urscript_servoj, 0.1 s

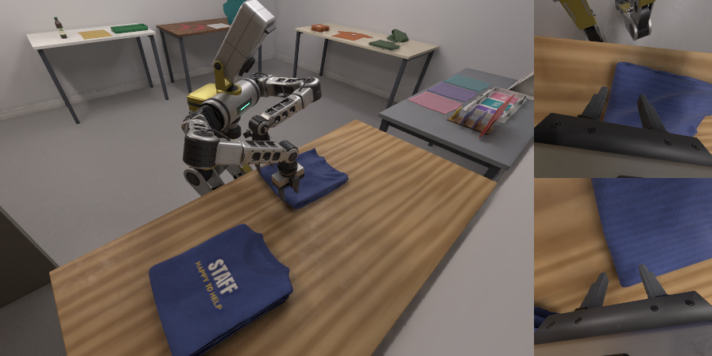R joints 118 49 -126 117 -80 61 -89, 404 -181 863, 8 13 -99, 49 86 15, 55. L joints 102 -9 -98 108 98 -86 83, 250 -79 868, 8 13 -99, 52 84 15, 53. Torso joints 325. Base. Camera 619 -847 1540, -32 68 -65, 90 44 2
servoj([2.0641, 0.8514, -2.2035, 2.0496, -1.3921, 1.0599, -1.5574]) # right
rq_move(127) # right
servoj([1.7785, -0.1571, -1.7119, 1.8818, 1.7043, -1.4984, 1.4537]) # left
rq_move(132) # left
set_torso([0.325])
set_base([0.000, 0.000, 0.0000])

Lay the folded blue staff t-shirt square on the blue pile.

servoj([2.0639, 0.8505, -2.2033, 2.0495, -1.3922, 1.0598, -1.5566]) # right
servoj([1.7734, -0.1932, -1.7186, 1.8633, 1.7012, -1.4972, 1.5003]) # left
set_base([0.000, 0.000, 0.0004])
